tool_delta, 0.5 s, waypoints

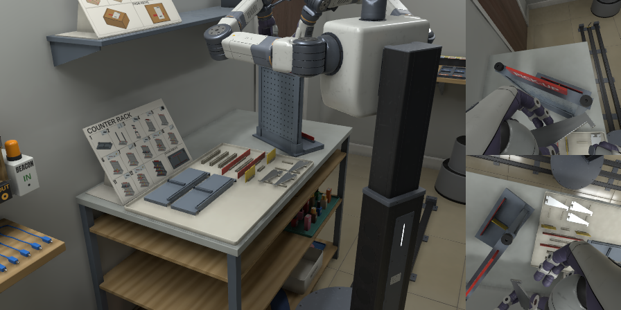R 222 308 1742, -51 42 75, 18 90 -38, 17, tips 15 31 125, 24 63 126, 6 62 125, -10 40 66, -22 39 59. L 170 337 1799, 21 89 -39, -12 -38 -92, 26, tips 15 -23 124, 24 -62 126, 6 -67 125, -10 -44 56, -21 -40 53. Base. Camera 791, -1 40 92, 100 2 0

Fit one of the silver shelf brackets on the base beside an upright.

R500501558499500501501t500500500i500500500m500500500r500500500l500500500 L500500500500500500485t501488498i499508498m500504498r500500500l501500500 B500500500
